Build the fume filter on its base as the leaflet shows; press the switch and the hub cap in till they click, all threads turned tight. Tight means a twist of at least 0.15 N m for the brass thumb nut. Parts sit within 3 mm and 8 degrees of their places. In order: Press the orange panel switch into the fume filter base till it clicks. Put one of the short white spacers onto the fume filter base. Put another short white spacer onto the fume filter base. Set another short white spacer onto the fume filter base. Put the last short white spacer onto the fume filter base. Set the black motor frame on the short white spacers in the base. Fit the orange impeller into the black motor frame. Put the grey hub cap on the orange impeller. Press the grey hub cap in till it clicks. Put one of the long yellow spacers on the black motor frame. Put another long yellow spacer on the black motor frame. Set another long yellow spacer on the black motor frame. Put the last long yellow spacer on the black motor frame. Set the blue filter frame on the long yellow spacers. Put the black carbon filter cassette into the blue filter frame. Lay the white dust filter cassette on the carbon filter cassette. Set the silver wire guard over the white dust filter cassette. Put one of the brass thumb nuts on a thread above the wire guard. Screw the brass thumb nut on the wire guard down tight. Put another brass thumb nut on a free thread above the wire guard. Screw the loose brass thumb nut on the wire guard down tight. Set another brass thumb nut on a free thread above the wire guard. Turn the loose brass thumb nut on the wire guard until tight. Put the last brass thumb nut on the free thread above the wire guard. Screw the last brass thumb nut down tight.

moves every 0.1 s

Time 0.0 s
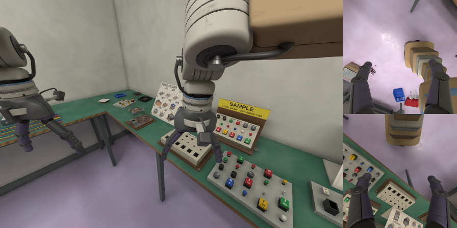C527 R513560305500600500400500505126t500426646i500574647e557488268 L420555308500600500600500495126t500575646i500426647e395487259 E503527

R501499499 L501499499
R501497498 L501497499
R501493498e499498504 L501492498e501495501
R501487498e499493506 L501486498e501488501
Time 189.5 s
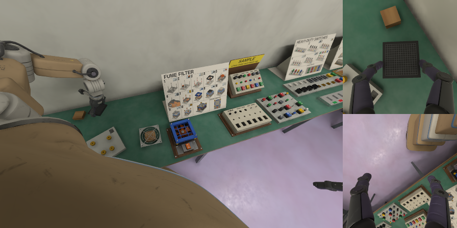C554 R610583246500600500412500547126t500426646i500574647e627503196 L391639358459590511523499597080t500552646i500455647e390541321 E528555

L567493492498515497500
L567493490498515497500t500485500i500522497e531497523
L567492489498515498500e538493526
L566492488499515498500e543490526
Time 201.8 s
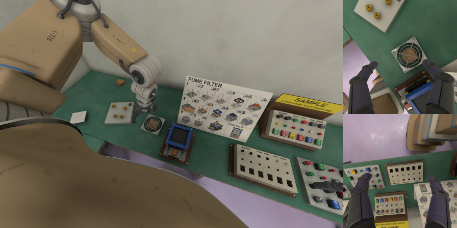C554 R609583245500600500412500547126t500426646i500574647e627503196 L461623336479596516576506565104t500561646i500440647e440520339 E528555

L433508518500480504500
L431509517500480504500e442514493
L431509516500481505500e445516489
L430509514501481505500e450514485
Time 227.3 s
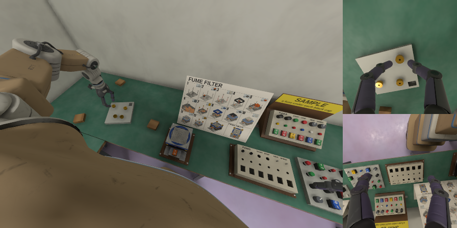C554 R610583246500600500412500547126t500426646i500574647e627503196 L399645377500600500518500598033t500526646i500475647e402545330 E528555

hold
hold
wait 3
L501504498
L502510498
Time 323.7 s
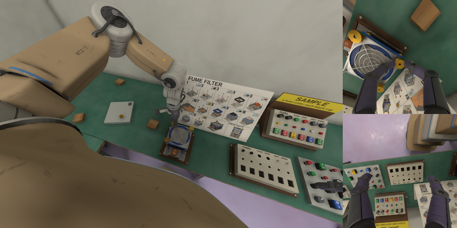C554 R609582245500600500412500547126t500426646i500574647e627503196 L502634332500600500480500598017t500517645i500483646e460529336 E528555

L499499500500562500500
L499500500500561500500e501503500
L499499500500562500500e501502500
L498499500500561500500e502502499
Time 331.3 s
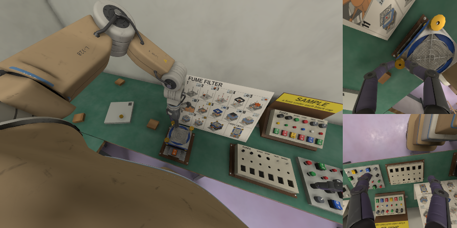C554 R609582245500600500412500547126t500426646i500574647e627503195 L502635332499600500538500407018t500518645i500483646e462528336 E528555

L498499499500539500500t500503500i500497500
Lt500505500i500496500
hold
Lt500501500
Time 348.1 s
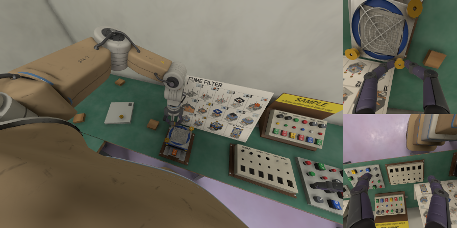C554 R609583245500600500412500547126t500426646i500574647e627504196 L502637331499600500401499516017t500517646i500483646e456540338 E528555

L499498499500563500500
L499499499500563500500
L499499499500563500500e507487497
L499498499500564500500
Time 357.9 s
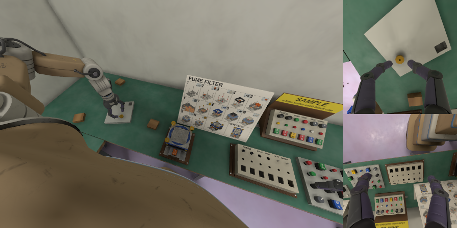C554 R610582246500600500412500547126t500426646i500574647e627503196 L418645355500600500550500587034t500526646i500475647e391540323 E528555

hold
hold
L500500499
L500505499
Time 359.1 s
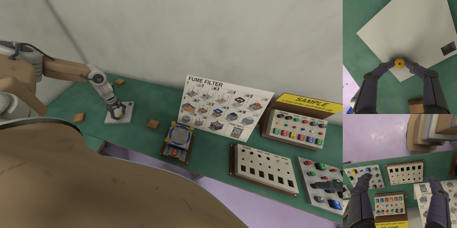C554 R610582246500600500412500547126t500426646i500574647e627503196 L419651354500600500550500587020t500519646i500481647e393543324 E528555

Lt500495497i500510496
Lt500489495i500518492
Lt500485494i500522490
L500497499
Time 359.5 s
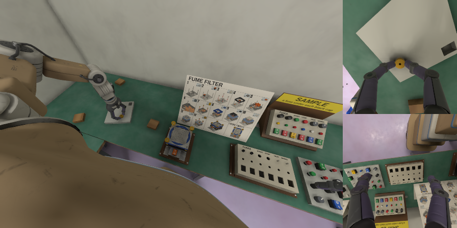C554 R610582246500600500412500547126t500426646i500574647e627503196 L419651354500600500550500587018t500518645i500483646e394543324 E528555

L501493498
L502487498500499499500
L507481495500495499500
L515476491500489500500
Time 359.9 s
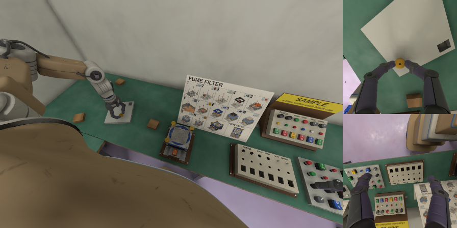C554 R610582246500600500412500547126t500426646i500574647e627503196 L421646353501600500545499589018t500518645i500483646e392541323 E528555

L528475483500480500500
L540478477500472500500
L550481472500465500500
L554485470499461500500e528497521
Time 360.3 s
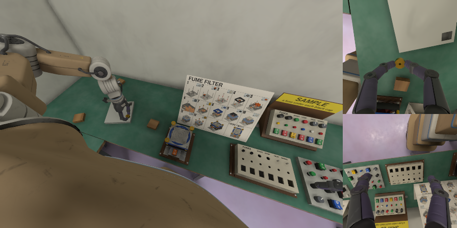C554 R610582246500600500412500547126t500426646i500574647e627503196 L438638344500600501506499600018t500518645i500483646e394539325 E528555

L557487467499459500500
L558488467499458500500
L558488466499458499500
L557488467499457499500e558500521
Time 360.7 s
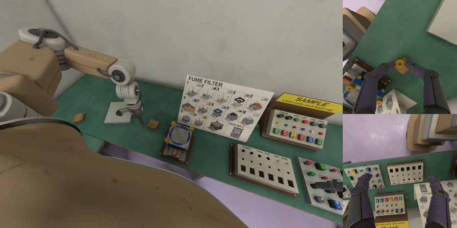C554 R610582246500600500412500547126t500426646i500574647e627503196 L461633330500600501449500586018t500518645i500483646e411540335 E528555

L556488467499458499500e565491518
L557488468499458499500e571489512
L558489467499457500500e577488505
L558488467499457500500e574488498
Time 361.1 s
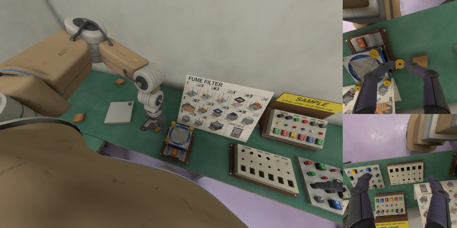C554 R609582245500600500412500547126t500426646i500574647e627503196 L485629317500600500410500543018t500518645i500483646e440536340 E528555

Re501501501 L556488468500459499500e570485490
L554489468500460499500e563489485
L550490470500462499500e554497482
L544493474499466499500e543503481
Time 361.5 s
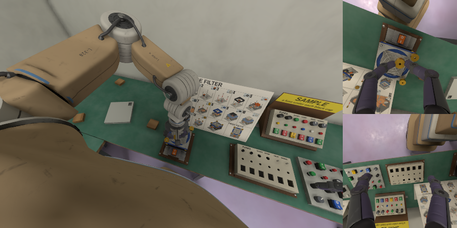C554 R609582245500600500412500547126t500426646i500574647e627503196 L507625305500600501401500490018t500518645i500483646e467531334 E528555

L536497479499472499500e535500482
L529500483500478499500e530495483
L519505489500485499500e520501487
L510507493500491499500e511505493
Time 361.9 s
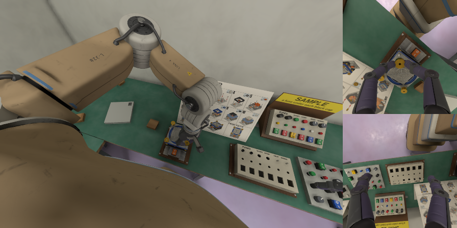C554 R609582246500600500412500547126t500426646i500574647e626503196 L518626299500600500408500462018t500518645i500483646e479531327 E528555

L504508497
L500506499
L499503499500500500500
hold
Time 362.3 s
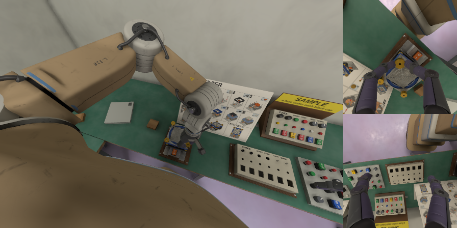C554 R609583246500600500412500547126t500426646i500574647e627503196 L519629298500600500408500460018t500518645i500483646e481534326 E528555

hold
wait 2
L498499500
L497499500
L496500500
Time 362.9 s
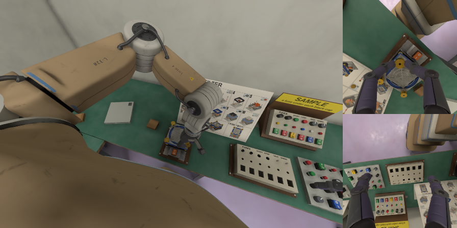C554 R609583246500600500412500547126t500426646i500574647e627503196 L518629298500600500408500460018t500518645i500483646e481534326 E528555

hold
L498499500
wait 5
L498500499
L499502499
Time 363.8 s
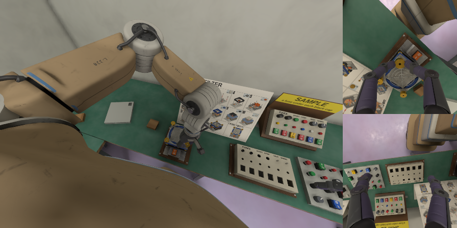C554 R609583246500600500412500547126t500426646i500574647e627503196 L518630298500600500408500460018t500518645i500483646e481534326 E528555

L499504499
L499505499
L498505499
L498505499
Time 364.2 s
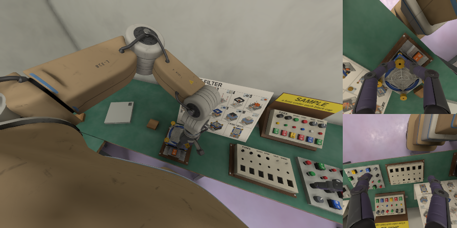C554 R609583246500600500412500547126t500426646i500574647e627503196 L518632298500600500408500460018t500518645i500483646e481536326 E528555

L499505499
L499505499
L499504500
L498505500
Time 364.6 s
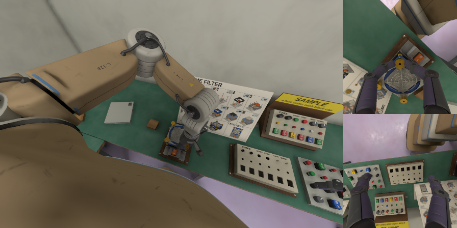C554 R609583246500600500412500547126t500426646i500574647e627503196 L518635298500600500408500460018t500518645i500483646e481538326 E528555

L498504499
hold
L499498499
hold
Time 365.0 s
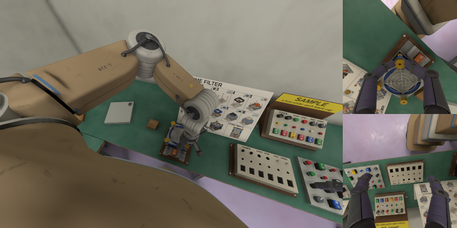C554 R609583246500600500412500547126t500426646i500574647e627504196 L518635298500600500408500460017t500517645i500483646e481539326 E528555

hold
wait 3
L499499499500524500500
L499499499500548500500
L498499499500561500500e505488497
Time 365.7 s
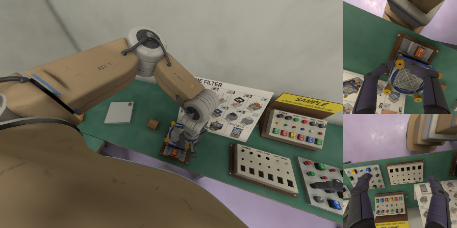C554 R609583246500600500412500547126t500426646i500574647e627504196 L518635298500600500400500491017t500518645i500483646e482537325 E528555

L498499499500560500500
L498499499500561500500e506486495
L498499499500560500500
L498499499500561500500
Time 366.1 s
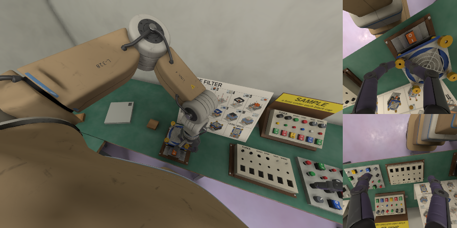C554 R609583246500600500412500547126t500426646i500574647e627503196 L518635298500600500429500570018t500518645i500483646e484531324 E528555

L498499499500560500500e503495497
L498499499500561500500
L498500499500561500500e501501499
L498500499500561500500
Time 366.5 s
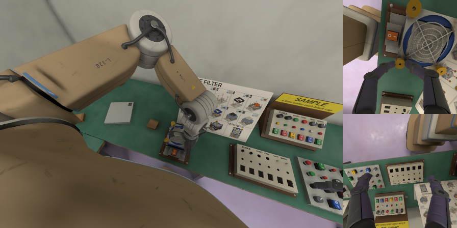C554 R609583246500600500412500547126t500426646i500574647e627503196 L518635298500600500517500599017t500518645i500484646e485529323 E528555

L498499499500560500500e499504501
L498499499500561500500
L498500500500560500500i500520492e500503500
L498499500501562500500
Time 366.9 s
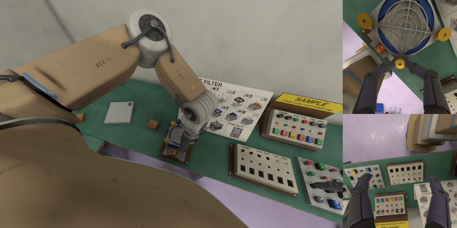C554 R609582246500600500412500547126t500426646i500574647e627503196 L518635298500600500580500560017t500518645i500484646e485529323 E528555

L498499500500562499500e499501501
L498500500500561500500e500503500
L499500500500561500500e500504500
L499499500501561500500e501503499
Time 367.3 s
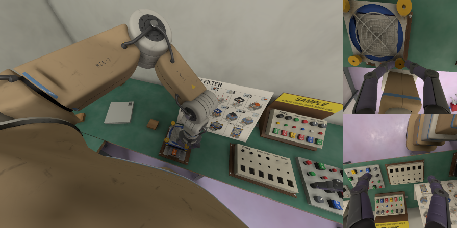C554 R609582246500600500412500547126t500426646i500574647e627503196 L518635298500600500594500467017t500518645i500483646e485529323 E528555

L499499500500561499500
L499500500500561500500e499502502
L499500499500561500500
L499500499500560500500e500501501
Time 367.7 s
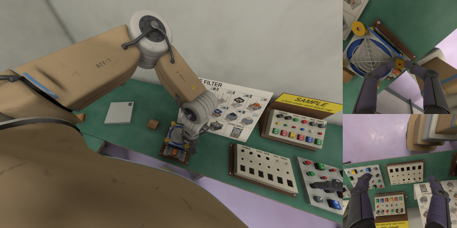C554 R609583246500600500412500547126t500426646i500574647e627504196 L518636298500600500536500407017t500517645i500483646e485530323 E528555

L499499499500560500500t500489496i500515495
L499500499500560500500t500496499i500505499e503496497
L499500499500558499500t500501500i500499500
L499500499500537499500t500503500i500497500
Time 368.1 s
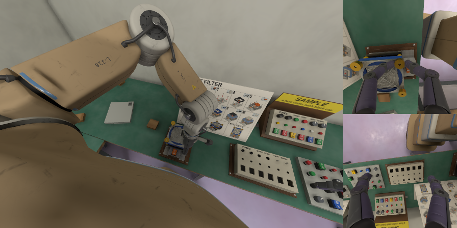C554 R609583246500600500412500547126t500426646i500574647e627503196 L518635298500600500464500407020t500518645i500482647e486527322 E528555

L499499500500515500500t500505500i500496500
hold
Lt500502500
L498499500500496500500t500501500i500498500
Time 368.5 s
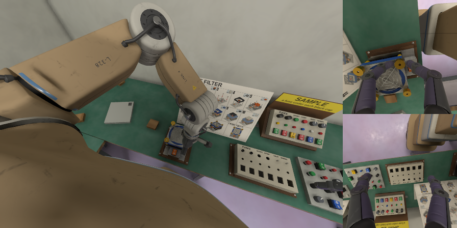C554 R609582246500600500412500547126t500426646i500574647e627503196 L518635298500600500452500412028t500523646i500478647e486527321 E528555

L498499500500475500500t500501500
L499499499500453499500
L499499499500440499500t500501500
L498499499500438500500
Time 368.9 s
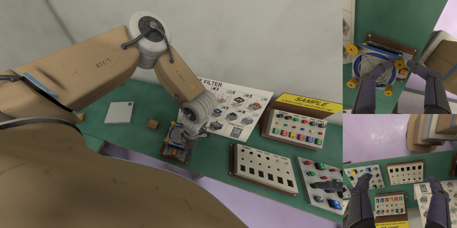C554 R609582246500600500412500547126t500426646i500574647e627503196 L518635298501600500516500401031t500524646i500477647e484530323 E528555

L498499499500437500500
L498498499500437500500
L499498500500438500500
L499499500500438500500
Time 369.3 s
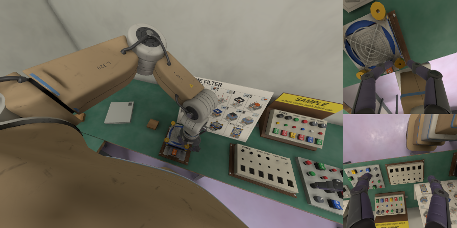C554 R609582246500600500412500547126t500426646i500574647e627503196 L518635298500600500587500450031t500524646i500477647e482536326 E528555

L499500500500437500500
L499499499500438500500e496510502
L498499499500437500500
L499499499500438500500e499506500
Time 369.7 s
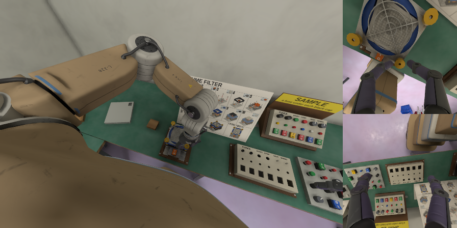C554 R609583246500600500412500547126t500426646i500574647e627504196 L518636298500600500594500535031t500524646i500477647e480541326 E528555

L498499500500437500500e500501500
L499499499500437500500e502497499
L498499499500437500500e500499500
L499498499500437500500e501502499
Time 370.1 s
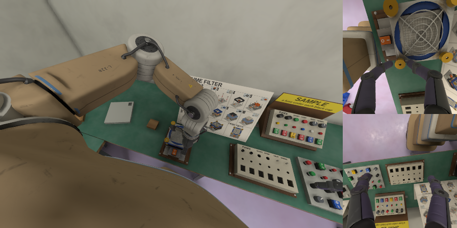C554 R609582246500600500412500547126t500426646i500574647e627504196 L518635298500600500532500595031t500524646i500477647e480541326 E528555

L499498500500438500500e500500500
L499499499500437500500e500500500
L498499499500437500500e500499500
L499499499500437499500
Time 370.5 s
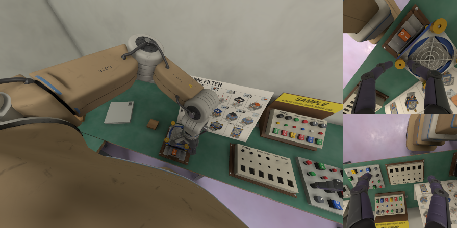C554 R609582246500600500412500547126t500426646i500574647e627503196 L518635298500600500456500590031t500524646i500477647e480541326 E528555

L499499500500438499500e500499500
L498499500499437500500
L498498500499437500500e502497499
L498499500500438500500t500496500i500505500
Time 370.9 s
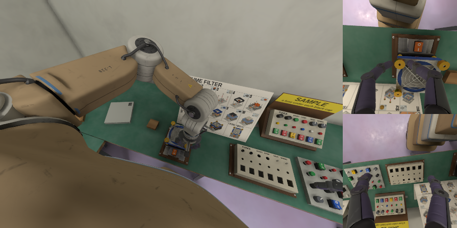C554 R609583246500600500412500547126t500426646i500574647e627504196 L518636298500600500401500513031t500524646i500477647e480542327 E528555

L499499500500438500500e499506500
L498499499500441500500t500496500i500505500e499506500
L499499499500462500500t500496501i500505500
L499499499500485500500t500496501i500505500
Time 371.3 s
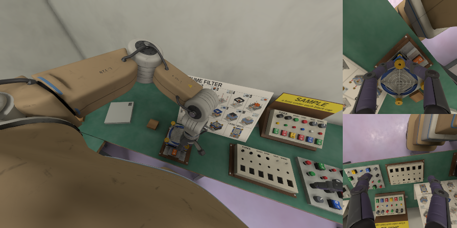C554 R609583246500600500412500547126t500426646i500574647e627504196 L518636298500600500414500449021t500519646i500481647e480544327 E528555

Lt500498500i500500499
L498499500500500499500t500494497i500510496
Lt500488495i500520492
Lt500483492i500526488
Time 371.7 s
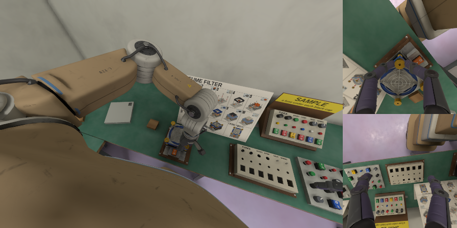C554 R609583246500600500412500547126t500426646i500574647e627504196 L518636298501600500414500448018t500517646i500483646e479544327 E528555

L498499499500503500500t500484493
L498499499500522500500t500483493i500525489e503492499
L498498499501545500500t500484493
L499498500501559500500
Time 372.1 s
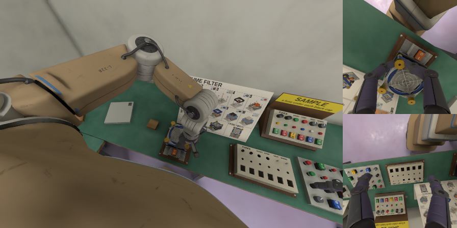C554 R609583246500600500412500547126t500426646i500574647e627503196 L518636298501600500401501488017t500517645i500483646e480541326 E528555

L499499500500562500500
L499499500500562500500e505486497
L499498500500563500500
L499498499500563500500
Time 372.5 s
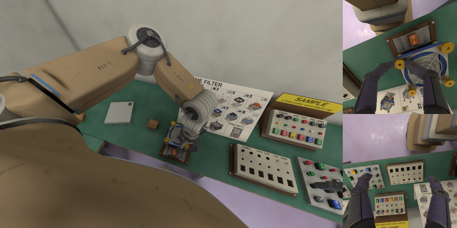C554 R609583246500600500412500547126t500426646i500574647e627503196 L518636298500600500427500569017t500517645i500483646e482536325 E528555

L499499499500563500500
L499499499501564500500e508484494
L499499499501563500500
L499498499500563500500e504493496
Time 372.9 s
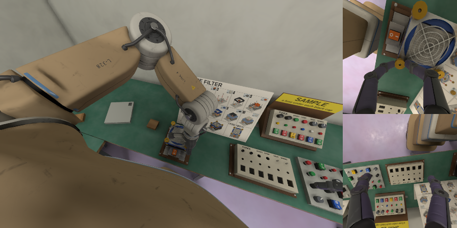C554 R609583246500600500412500547126t500426646i500574647e627503196 L518636298500600500509500600017t500517646i500484646e485531323 E528555

L499498499500562500500
L499499500500562500500e500502500
L499499499500563500500
L499499499500562500500e499501502
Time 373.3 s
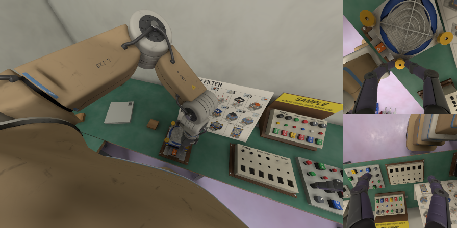C554 R609582246500600500412500547126t500426646i500574647e627503196 L518635298500600500582500557017t500517645i500484646e485530323 E528555

L499499499500563499500
L499499499500563499500e499500501
L499499499500563500500e499501502
L499499499501563500500e499502502
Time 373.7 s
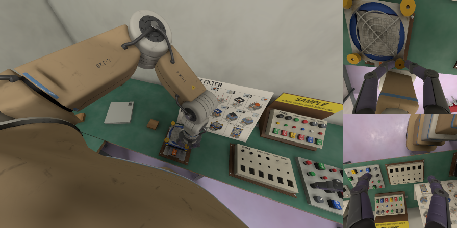C554 R609583246500600500412500547126t500426646i500574647e627504196 L518636298500600500599500483017t500517645i500484646e485530323 E528555

L499499499500564500500e499502502
L498499499500563500500
L498499499500563500500e499503501
L498499499500562499500
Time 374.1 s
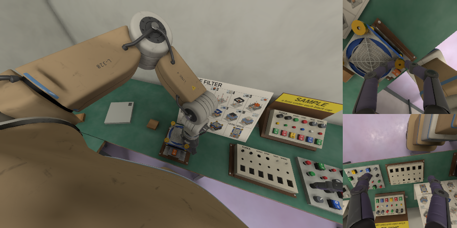C554 R609583246500600500412500547126t500426646i500574647e627503196 L518636298500600500538500408017t500517645i500483646e485530323 E528555

L498499499500562500500t500486495i500520492e500501500
L498499499500563500500t500495498i500508497
L498499499500559500500t500501500i500499500
L498499500500540500500t500503500i500498500
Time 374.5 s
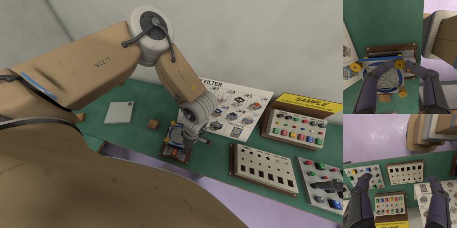C554 R609582246500600500412500547126t500426646i500574647e627503196 L518635298500600500456500410020t500518646i500481647e486528322 E528555

L498499500500517500500t500505500i500496500
Lt500506500i500495500
Li500495500
Lt500502500i500497500
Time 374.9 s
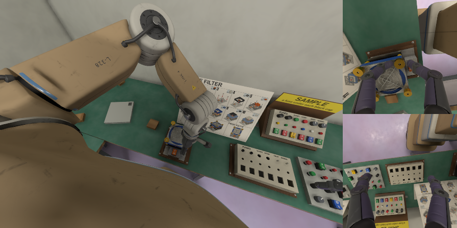C554 R609582246500600500412500547126t500426646i500574647e627503196 L518635298500600500450500413032t500524646i500476647e486527321 E528555

Li500499500
L499499499
L500498499
hold
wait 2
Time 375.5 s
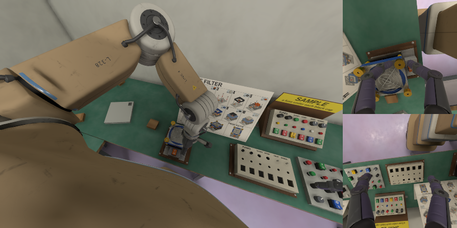C554 R609582246500600500412500547126t500426646i500574647e627503196 L518635298500600500450500413032t500525646i500476647e486527321 E528555

L498499500500476500500
L498499500500451500500
L498499500500437500500
L499499499500437500500
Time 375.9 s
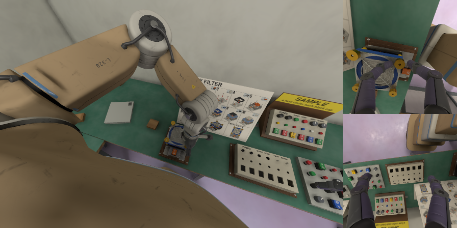C554 R609582246500600500412500547126t500426646i500574647e627503196 L518635298500600500503500400032t500525646i500476647e485530323 E528555

L499499499500437500500
L498499499500437500500
L498499499500437500500
L499499499500436500500
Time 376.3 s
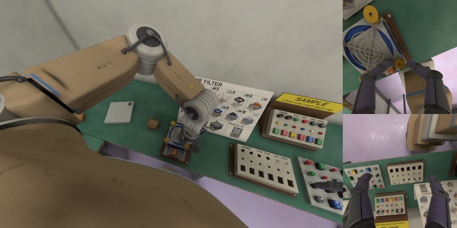C554 R609582246500600500412500547126t500426646i500574647e627503196 L518635298500600500580500440032t500525646i500476647e482536326 E528555

L499499500500438500500
L499499500501437500500
L498499500501437500500e499507500
L498499499500436500500e501501499
